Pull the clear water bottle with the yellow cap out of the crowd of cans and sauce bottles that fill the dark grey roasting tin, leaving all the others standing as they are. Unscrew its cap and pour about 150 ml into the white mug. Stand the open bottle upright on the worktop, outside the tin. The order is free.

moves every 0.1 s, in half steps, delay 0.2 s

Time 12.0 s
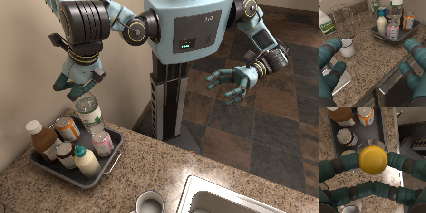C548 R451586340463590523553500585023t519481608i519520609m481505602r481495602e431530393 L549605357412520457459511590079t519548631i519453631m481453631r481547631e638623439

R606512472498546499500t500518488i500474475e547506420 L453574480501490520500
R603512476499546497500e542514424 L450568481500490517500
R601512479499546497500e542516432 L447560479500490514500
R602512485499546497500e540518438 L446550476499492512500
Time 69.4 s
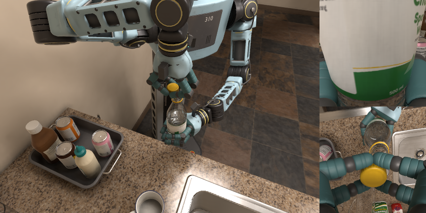C548 R510584335505600503586497449000t519494608i519507610m481509610r481491610e439549359 L507631331415499447447505585008t519510631i519485630m481489628r481510628e597639424

R421538492499546504500 L531496504499500502500
R440554496499546504500 L550496505498500503500
R457568500498548506500 L563496507498500503500
R472584503501546506500 L570496507498500503500
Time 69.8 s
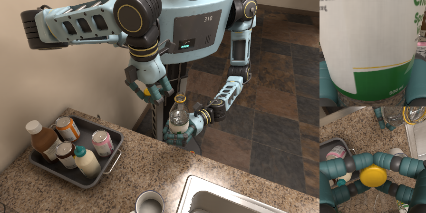C548 R495588333505600502570498429000t519494608i519507610m481509610r481491610e429556365 L510631331415498447447504585008t519510631i519485630m481489628r481510628e598639425

R483596503499546504500 L569496505498500503500
R491604503499546504500 L567496504497500505500
R494608506499546504500 L564496505
R497610505499546504500 L557496505498500503500
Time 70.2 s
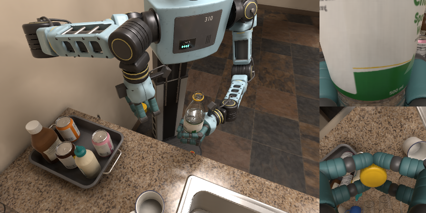C548 R490604332503600501547500412000t519494608i519507610m481509610r481491610e424564369 L522630332415495447447505585008t519510631i519485630m481489628r481510628e603640429

R498612506499546502500 L548496504
R498618506499542502500 L531496504499500502500
R498624506499538502500
R498630506499528502500e512496486
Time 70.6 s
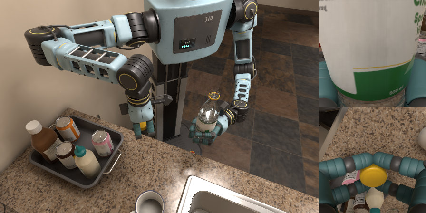C548 R489624332501600501521501402000t519494608i519507610m481509610r481491610e422570370 L532630332416493447447504584008t519510631i519485630m481489628r481510628e607640432

R499632504497518501500e518486476
R501630503e533468462
R501628503e550460447
R501620503e564460437
